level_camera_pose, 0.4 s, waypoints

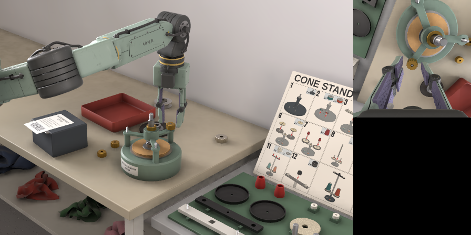R -1 645 1413, 0 100 0, -97 0 24, 37. Base. Camera 1571, 1 42 91, 100 -2 0
R500661603500600500403500524037 B500500500

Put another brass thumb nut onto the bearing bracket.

R494647605500600500401500484037
